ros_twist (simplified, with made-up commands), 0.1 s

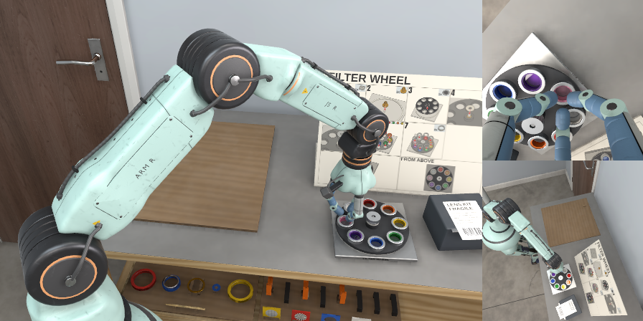R 280 -505 62, 0 0 -100, 97 24 0, 14, tips 0 -16 146, 12 8 146, -12 8 145. Base. Camera -483 -313 829, 78 5 -63, 5 -100 -2

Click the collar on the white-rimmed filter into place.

twist: {linear: {x: 0.000, y: 0.000, z: 0.000}, angular: {x: 0.00, y: 0.00, z: 0.00}}
gripper: {position: 0.017}
thumb: {thumb_x: 0.000, thumb_y: 0.000, thumb_z: 0.000}
index: {index_x: 0.000, index_y: 0.000, index_z: 0.000}
middle: {middle_x: 0.000, middle_y: 0.000, middle_z: 0.000}
cmd_vel: {linear: {x: 0.000, y: 0.000}, angular: {z: 0.00}}
